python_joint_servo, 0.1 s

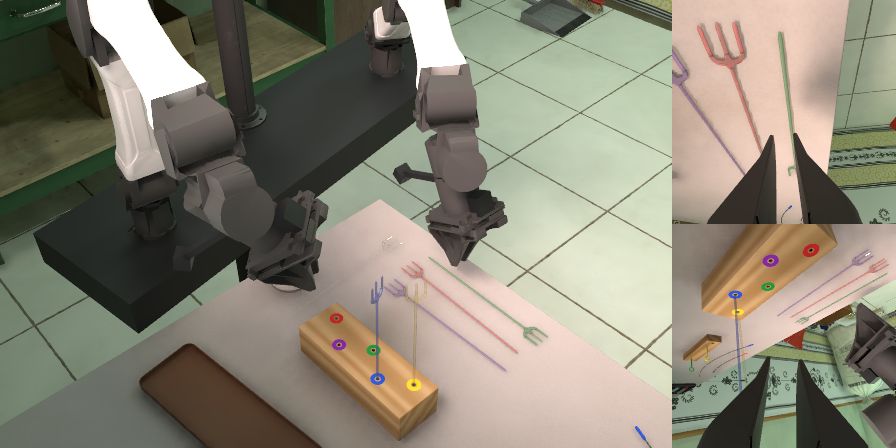R joints -18 4 104 49 51 -36, 417 -325 189, 50 50 -71, -51 83 24, 22. L joints 43 54 56 48 103 30, 468 -58 51, 43 -9 -90, 19 98 -1, 15. Camera 892 -798 874, -50 55 -67, 76 65 -3
right.servo_j([-0.319, 0.067, 1.812, 0.847, 0.883, -0.623])
right.gripper.move(0.022)
left.servo_j([0.752, 0.937, 0.971, 0.840, 1.797, 0.520])
left.gripper.move(0.015)

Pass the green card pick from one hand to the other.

right.servo_j([-0.317, 0.066, 1.812, 0.843, 0.883, -0.618])
left.servo_j([0.752, 0.943, 0.967, 0.852, 1.799, 0.525])
